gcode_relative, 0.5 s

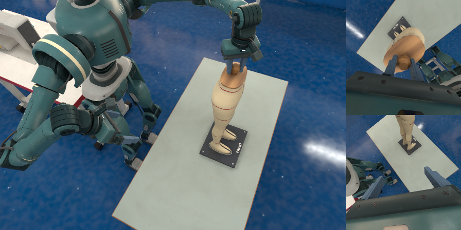R 332 -296 563, 24 52 -82, 90 -43 0, 108. L 569 65 576, 0 0 -100, -83 -56 0, 33. Base. Camera 662 -525 1175, -29 46 -84, 89 45 -6

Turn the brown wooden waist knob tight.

T2 G91 G1 X-0.4 Y-0.5 Z-0.2 A-0.2 B0.0 C-59.8 S0.1
